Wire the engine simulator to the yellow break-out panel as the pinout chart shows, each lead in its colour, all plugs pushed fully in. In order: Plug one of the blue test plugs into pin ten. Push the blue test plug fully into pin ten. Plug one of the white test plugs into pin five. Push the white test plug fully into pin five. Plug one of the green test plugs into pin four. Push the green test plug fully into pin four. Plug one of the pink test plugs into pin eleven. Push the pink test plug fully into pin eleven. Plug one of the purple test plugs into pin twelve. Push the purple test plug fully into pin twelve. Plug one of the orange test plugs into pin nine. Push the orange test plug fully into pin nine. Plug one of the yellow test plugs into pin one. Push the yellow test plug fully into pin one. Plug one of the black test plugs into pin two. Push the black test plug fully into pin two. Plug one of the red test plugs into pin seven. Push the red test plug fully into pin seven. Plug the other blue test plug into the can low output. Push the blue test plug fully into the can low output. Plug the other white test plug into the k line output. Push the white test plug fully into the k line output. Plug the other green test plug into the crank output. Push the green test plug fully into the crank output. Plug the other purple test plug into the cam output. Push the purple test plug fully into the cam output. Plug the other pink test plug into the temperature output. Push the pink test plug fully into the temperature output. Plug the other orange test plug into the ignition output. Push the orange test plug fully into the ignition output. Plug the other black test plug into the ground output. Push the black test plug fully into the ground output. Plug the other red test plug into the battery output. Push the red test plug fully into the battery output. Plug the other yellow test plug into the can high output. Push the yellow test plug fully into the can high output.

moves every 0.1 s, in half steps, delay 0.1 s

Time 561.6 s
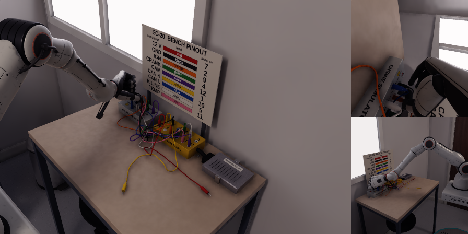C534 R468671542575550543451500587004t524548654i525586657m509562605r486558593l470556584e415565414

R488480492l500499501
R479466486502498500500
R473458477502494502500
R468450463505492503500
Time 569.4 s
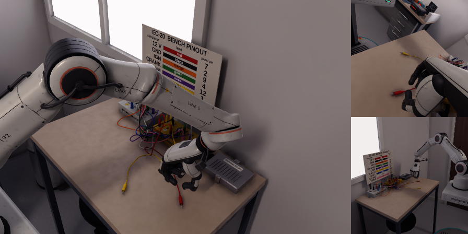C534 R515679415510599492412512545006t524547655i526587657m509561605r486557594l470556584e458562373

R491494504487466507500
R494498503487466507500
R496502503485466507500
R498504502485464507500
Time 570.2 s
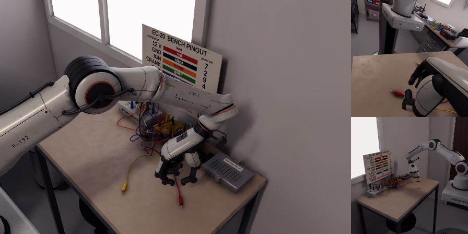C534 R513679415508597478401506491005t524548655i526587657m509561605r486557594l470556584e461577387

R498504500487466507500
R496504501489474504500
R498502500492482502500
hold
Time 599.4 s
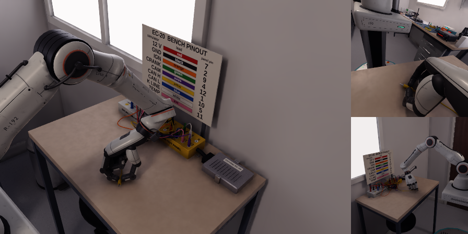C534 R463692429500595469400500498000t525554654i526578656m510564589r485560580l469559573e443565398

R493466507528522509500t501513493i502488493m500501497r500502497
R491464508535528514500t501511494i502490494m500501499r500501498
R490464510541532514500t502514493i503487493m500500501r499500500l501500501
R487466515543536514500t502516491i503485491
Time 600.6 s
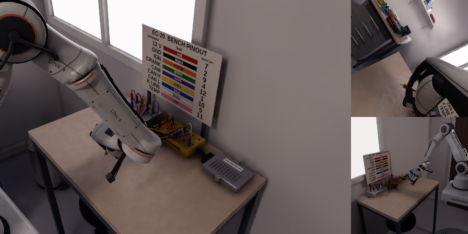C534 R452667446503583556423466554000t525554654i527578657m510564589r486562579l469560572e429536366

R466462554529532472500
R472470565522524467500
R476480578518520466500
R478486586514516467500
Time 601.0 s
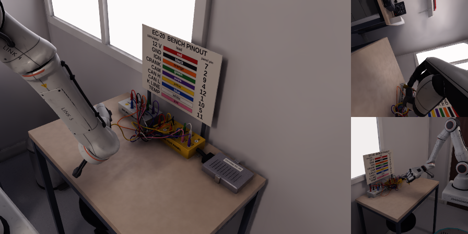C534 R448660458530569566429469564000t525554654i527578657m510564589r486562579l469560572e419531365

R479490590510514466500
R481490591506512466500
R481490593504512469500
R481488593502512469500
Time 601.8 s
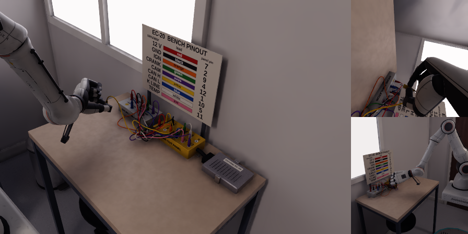C534 R442654500572541556439498579000t525554654i527578657m510564589r486562579l469560572e403537388

R518498602504512487500
R532504604506512491500
R544512601507512493500
R547518597507510495500
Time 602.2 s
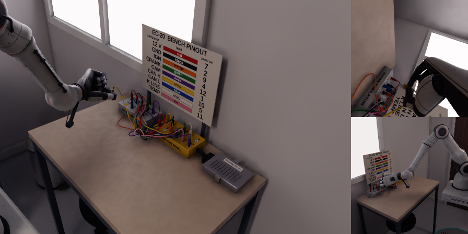C534 R448655521581533548449502586000t525554654i527578657m510564589r486562579l469560572e403548403

R539522576506510497500
R529524554504510497500
R514518530504506497500
R502514512502502500500
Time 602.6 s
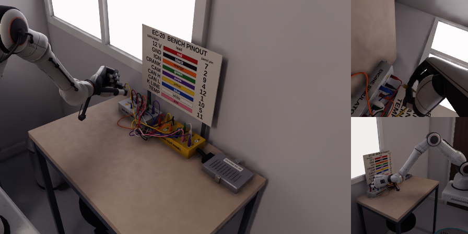C534 R456660536586530541457502590000t525554654i527578657m510564589r486562579l469560572e405559413

R498504502
R498500500500500500500t504521488i504480487m500501499
Rt503517491i503484490m500501497r499501498l500501499
Rt502513494i502488493
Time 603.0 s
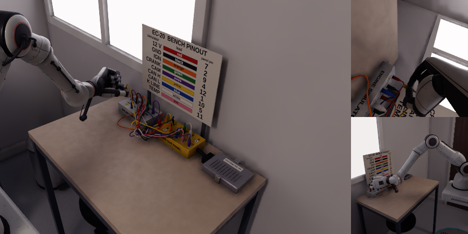C534 R456662537586530540458501591000t525554654i526578657m510564589r486562579l469560572e405560414

Rt502511494i502489494m499500500
Rr500500501l501499501
hold
R502498498
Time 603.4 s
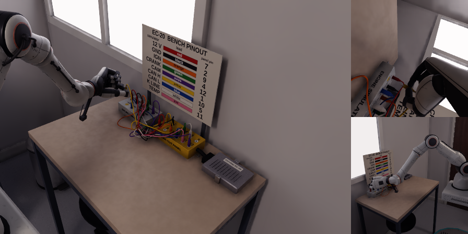C534 R456662537586530540458502591000t525554654i526578657m509565587r485562578l468560571e405560414

R502504498m501499501
R502512498496500501500
R502520500494500501500
R502526500494500501500
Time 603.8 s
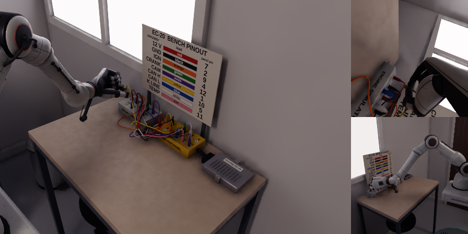C534 R456664537586531539458503591000t525554654i526578657m510564588r485562579l468560572e405561415

R502530498
R500524498
R500516498
R500508498
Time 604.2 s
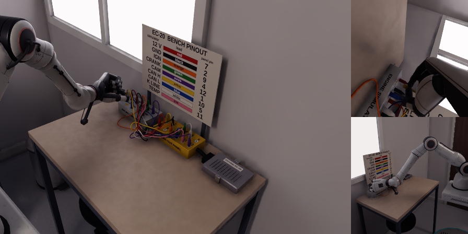C534 R456670537586532539458505590000t525554654i526578657m510564588r485562579l468560572e405565417

R499504496
R499506496
R500506498
R502506498
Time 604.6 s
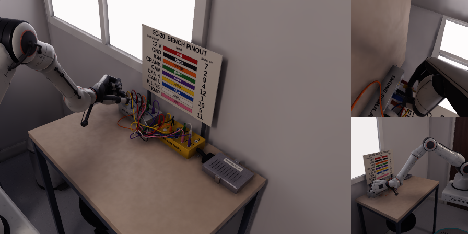C534 R456672537586532539458505590000t525554654i526578657m510564588r485562579l468560572e405566417

R502506498
R502504498
R500504498
R497504496t502514493i503487492m500500501
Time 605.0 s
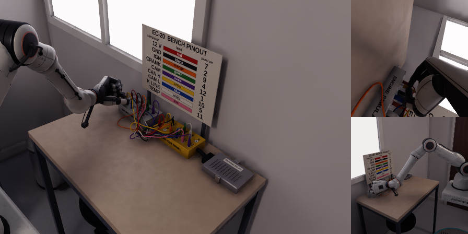C534 R456673538586532539458505590000t525554654i526578657m510564588r485562579l468560572e406567418

R497506494t502517492i503484491
Rt503520490i504482489
R501506494t504522488i505480487
R503506493t504524486i505477485
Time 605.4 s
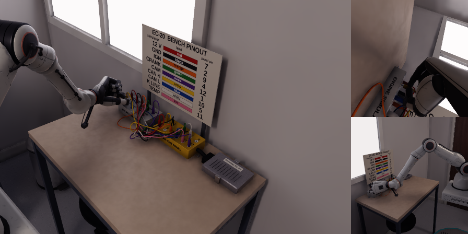C534 R456674538586532539458505590000t525554654i526578657m510564589r485562579l468560572e406567418

Rt504525485i505476484
R499506496
R499506496
hold
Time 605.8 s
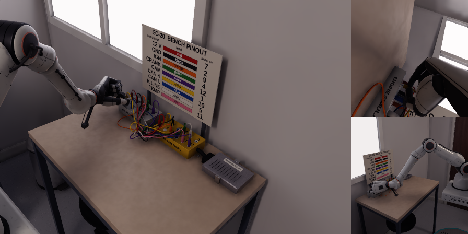C534 R456674538586532539458504590000t525554654i526578657m510564589r485562579l468560572e406567418

hold
R499504494
R500504492
hold
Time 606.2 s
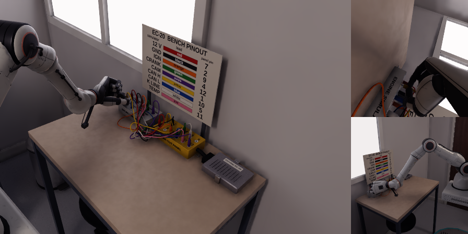C534 R456674538586532539458505590000t525554654i526578657m510564589r485562579l468560572e406567418

R503506493
R499508494
R497508494
R497510493
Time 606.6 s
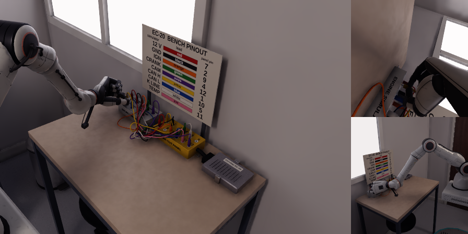C534 R456674538586532539458504590000t525554654i526578657m510564589r485562579l468560572e406567419

R496512491
R498512488
R502508489
hold
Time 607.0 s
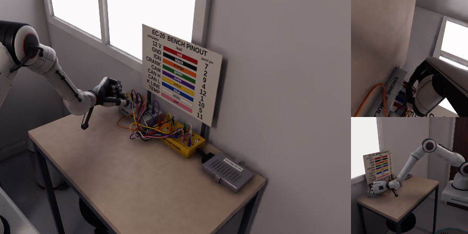C534 R456674538586532539457504590000t525554654i526579657m510564589r485562579l468560572e406568419

R498508492
hold
hold
hold
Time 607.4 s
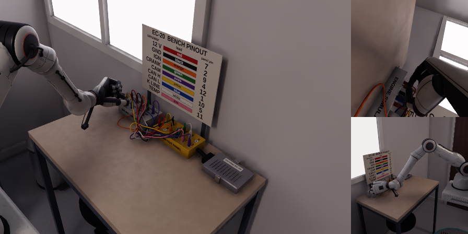C534 R456674538586532539458504590000t525554654i526579657m510564589r485562579l468560572e406568419

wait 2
R501502496500500500500t502513494i502487493
R502498498t499500500i500499500
R500496498t500499500i500501500
R502494498500500502500t500498500i500502500
R504486499498500511500t500498499i500502499
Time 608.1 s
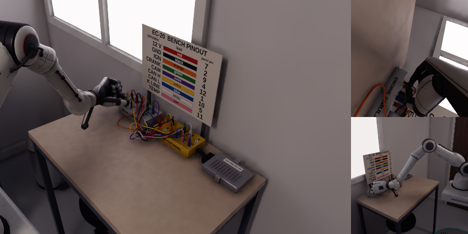C534 R456674538586532539458504590000t525553655i526580657m510564589r485562579l468560572e406567419

R508478500496502521500t500498500i500503500
R508472500495502525500t500497500i500504500
R506478499495502525500t500497500i500502500
R504488497497500517500t500499500i500501500m500499504r500499502l500499502
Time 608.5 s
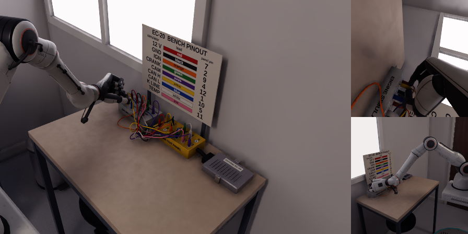C534 R457672538582543537458501591002t525550655i526583657m510564589r485562579l468560572e407563415

R502494498499500506500m500498509r501495505l501497507
Rm499498510r500496509l501498505
Rt500503500i500497500m499500512r500498512l502498510
Rt500505500i500495500
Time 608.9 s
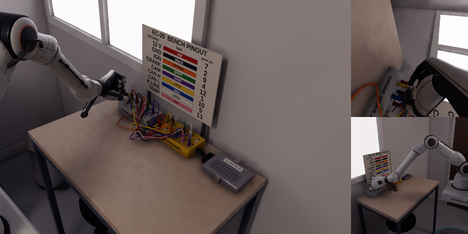C534 R457670538579550536458500591002t525549655i526584657m509561598r486557585l469557577e408561414

Ri500495500r500500505
Rt499504500i500495500m500500501
R500498498t500503500i501494500
Rt500499500i500499499
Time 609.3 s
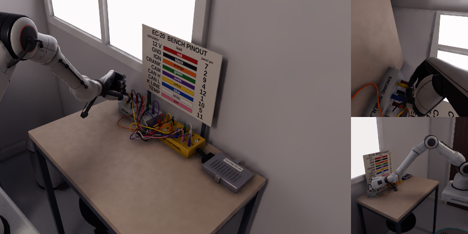C534 R457671538579550536458500591000t524554655i526579658m509562605r486557594l470556584e408561414

Rt502509495i502490494m500500498r500500498l500500499
Rt503520489i504481488m500500495r500500496l500500496
Rt504526485i505475483r500500496l501500496
Rm500500495r500500496l501501496
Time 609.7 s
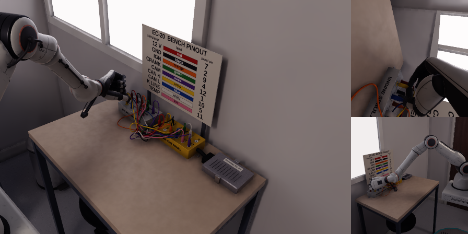C534 R457671538579550536458500591000t525555654i526576656m509562602r486557591l470556582e408561414

Ri505477485m500500496r500500496l501501496
Rm500500496r500501496
Rm500500496r500501496l500501497
Rm500500496r500501496l500501497
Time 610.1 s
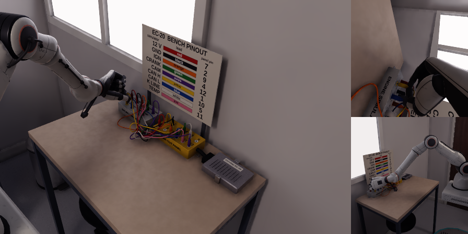C534 R457670538579550536458500591000t525555654i527575656m509562596r486557586l470557577e408561414

Rm500500496r500501496l500501497
R499502496m500501496r499501497l500501497
R499508496
R499518496m500502498r499502498l500501499
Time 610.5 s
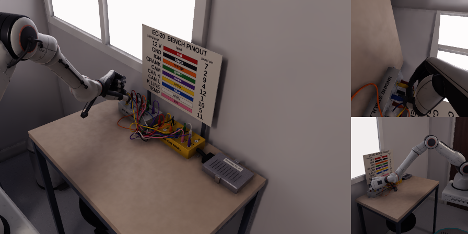C534 R457671538579550536458500591000t524555654i527575656m509563591r486558581l469559573e408561414

R499530494
R498540492
R498548488
R500554488
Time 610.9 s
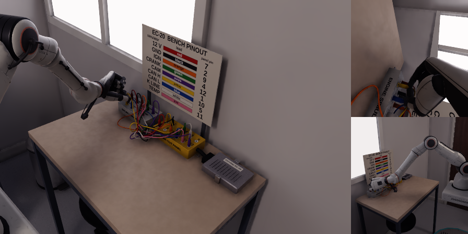C534 R457672539579549537458499591000t522556653i526576656m509564590r485560580l469559573e408563415

R501558485
R501558485
hold
R501556485492502502500
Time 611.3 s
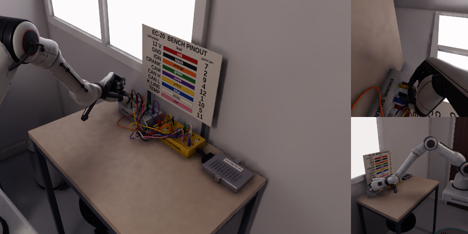C534 R457673539579548538458497591000t519556653i527576655m509564589r485560580l469559573e408564416

hold
R501546485
R502528487
R502512489
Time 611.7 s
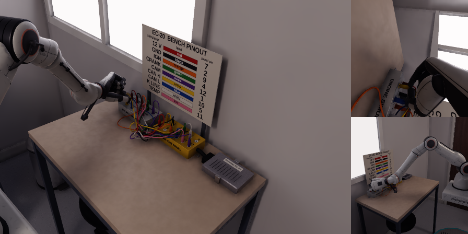C534 R457673539578550537459497591000t519556653i527576655m509564589r485560580l469559573e408563415

R502500491
R502494491t507522488i504479487m500499501r500501500
R502492491t505511495i502491494m500501504r500498503l501498505
Rt503498499i499504499m500497511r500498509l502496507
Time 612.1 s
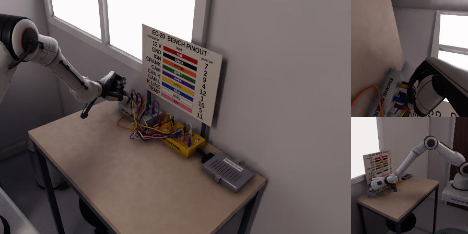C534 R457672538578551536459500591000t522555654i527576656m509564590r486560580l469559573e408562414

Rt502493501i498509501m500499510r500498511l501498506
Rt502492501i498509501m500500504r500499508l500499503
R500496498i499506501m500500503r500499504l500500502
Rt500498500i500501500m499500503r500500503l500500502
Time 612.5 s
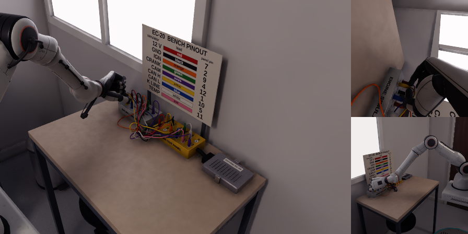C534 R457672538579550536459500591003t524550654i525584657m509563600r486557591l469556580e408562414

R498498498t500501500i500498500l501500502
R495498497t500502500m500500503r500500501l501500503
Rt500506500i501494500m500500503
R497496496t500505500
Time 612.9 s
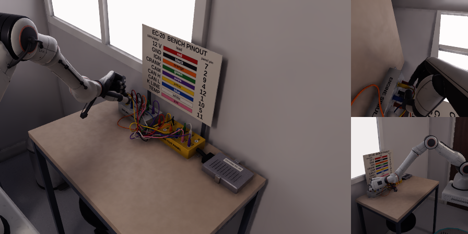C534 R457672538579550536459500591003t525549655i525585657m509562604r486557594l470556583e408561414

Ri501494499
Rt500503500i500494499
Rt500503500i500495500
Rt500499500i500499500
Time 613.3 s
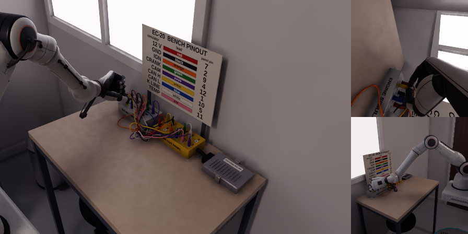C534 R456671538579550536459500591000t524554655i526578657m509562605r486557594l470556584e407561414

Rt501509495i502491495m500500498r500500498l500500499
Rt503519489i504481488m500500495r500500496l500500496
Rt502519490i503482489r500500496
Rm500500495r500500496l501501496
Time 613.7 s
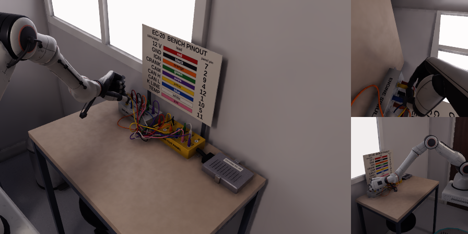C534 R456671538579550536459500591000t525555654i527577657m509562601r486557591l469556581e407561414

Rt502519490i503481488m500500496r500500496l501501497
R499504496i502480487m500500496r500501496l501501497
R501508494t503519489i503479486m500500496r500501496l500501497
R501514494t504520489m500500496r500501496l500501497
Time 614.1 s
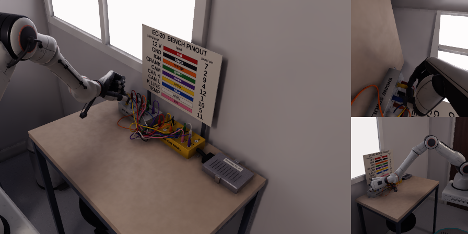C534 R457671538579550536459500591000t523556654i526577657m509562596r486557586l470557577e408562414

R501524494i505479486m500501497
R498536492t505521489i505478486m500501498r500502498l500501498
R498544492
R498552490t506522488i505478485m500501499r499502498
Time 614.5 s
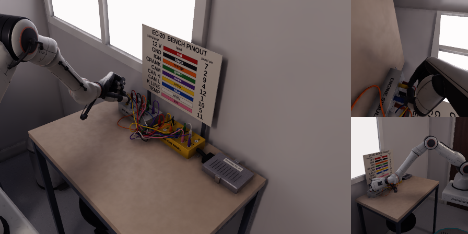C534 R457673538579549536459499591000t521556654i526577657m509563592r486559583l469559574e408563416

R498554488
R500558488t508523488i505477485m500500499
R500558488
Rt509523487i505476484m500500499r500501498l500500499
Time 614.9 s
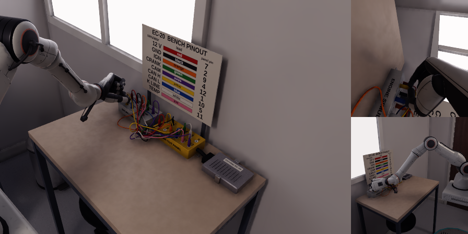C534 R457673538579548537459497591000t518556653i526577657m509564591r485560581l469559574e408564416

hold
R500552488t510524487i506475484m500500499
R500536488
R500516490
R500502492
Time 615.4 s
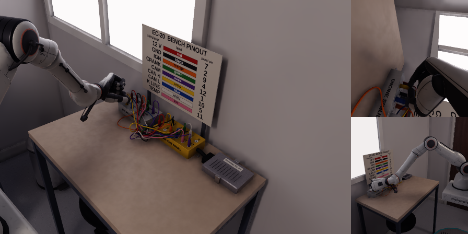C534 R457673538579550537459498591000t519556653i526577657m509564590r486561580l469559573e408563415

R501492494t509524487i506476484
R501490494t507516491i504484489m500500503r500499502l501499502
R501490494t505502498i501498496m500500506r500497509l501498504
Rt503493500i499507499m500499508r500498508l501497510
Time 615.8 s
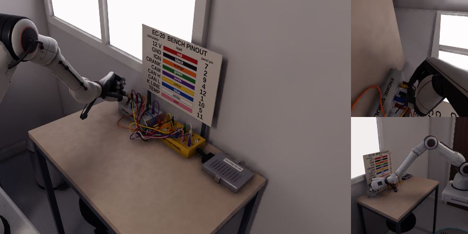C534 R457673538579550536459500591000t522556654i526577657m509563592r486560581l469558574e408562414

Rt502491501i499508500m500499506r500499505l501498506
Rt501492501i499508501r500500503
Rt500497501i499503500m500500503r500500503l501500503
R498498498m500500503r500500503
